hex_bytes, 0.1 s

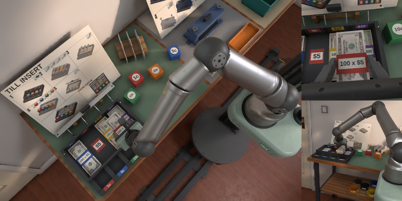R -116 946 208, -44 79 43, 70 -1 72, 66. Base. Camera 1038, 1 94 33, 100 -1 0

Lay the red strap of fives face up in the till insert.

84A6D28498008008006AE800800800
